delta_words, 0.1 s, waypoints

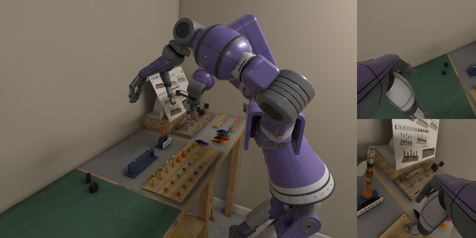R 64 517 1264, -10 99 0, 9 1 100, 32, tips 15 14 125, 15 79 125, 7 43 74, -10 40 66. L -68 247 751, 0 100 0, 98 0 -21, 96, tips 15 12 123, 21 -106 124, 4 -106 125, -13 -107 122. Base. Camera 711, 1 38 92, 100 -3 0

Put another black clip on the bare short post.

R left 1 near 1 tipaway 0 open 1t500499500i500500500m500500500r500500500 L left 1 near 2 tipaway 0 B517551532
